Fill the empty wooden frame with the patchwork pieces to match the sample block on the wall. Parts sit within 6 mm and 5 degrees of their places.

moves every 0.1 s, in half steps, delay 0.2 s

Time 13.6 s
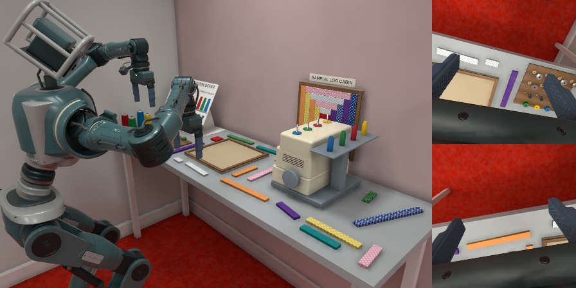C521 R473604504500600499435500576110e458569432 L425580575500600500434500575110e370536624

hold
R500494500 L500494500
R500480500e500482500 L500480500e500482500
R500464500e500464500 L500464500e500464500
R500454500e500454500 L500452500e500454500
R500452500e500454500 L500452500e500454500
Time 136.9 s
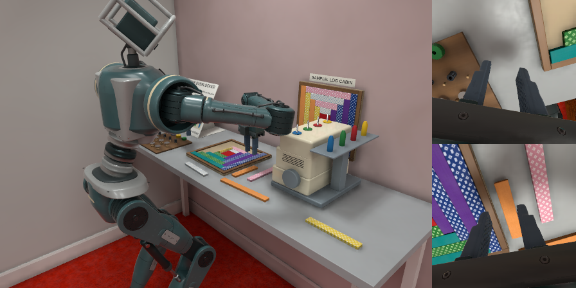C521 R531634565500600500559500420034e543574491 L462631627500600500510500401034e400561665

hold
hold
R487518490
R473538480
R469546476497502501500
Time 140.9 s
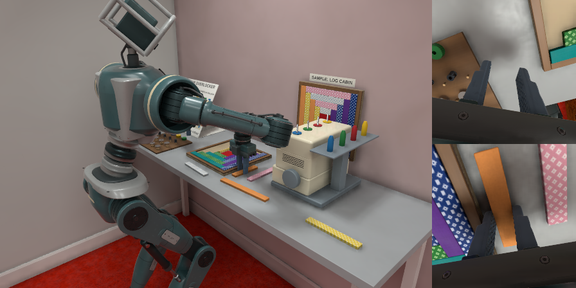C521 R521649557500600499560499420023e542581486 L462631627500600500510500401034e399561665

R493436532e510472532 L434482466500536515500
R485436559e511476563 L427490442501552520500
R475446581500500500500 L462490419503562519500
R469458596 L507486405505564515500
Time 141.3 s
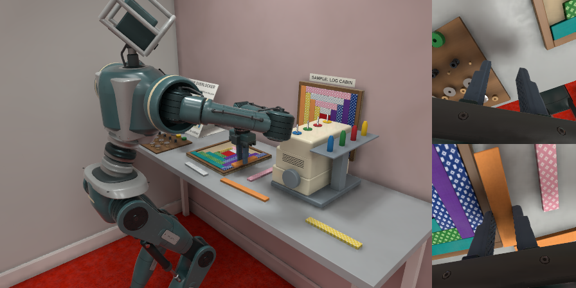C521 R520636562500600499560500420023e543575493 L451628622492600501490500401034e398559665

R466478605 L543488396504560510500
R461496605503498499500 L557496394503554508500e668492439
R457508605503498499500 L560506391503548508500
R456518603 L560516391504542506500
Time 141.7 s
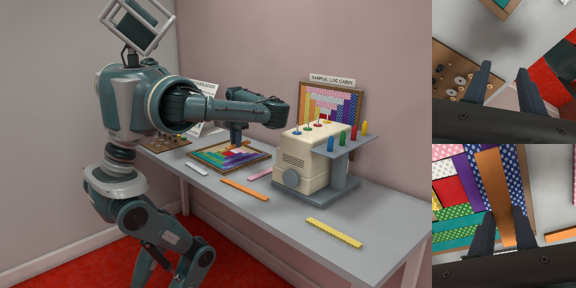C521 R513629583499600499560499420023e541575516 L454625601485598510447501415034e430557657

R456524597 L557524394503534503500
R458528586e454510581 L553530403501528503500
R464530572e458508565 L548528420500522500500
R472530553e465510548 L540524441500514500500
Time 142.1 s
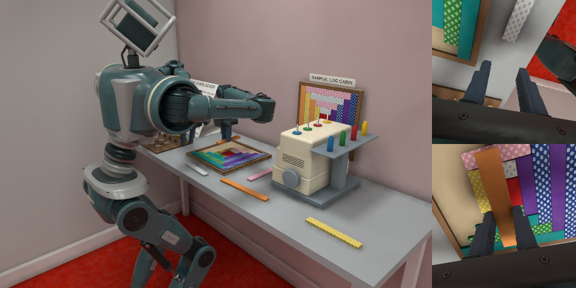C521 R505632602500600499561499420023e535577533 L465628581484597518426500433034e452559641

R483520530 L524514467500506500500
hold
hold
hold
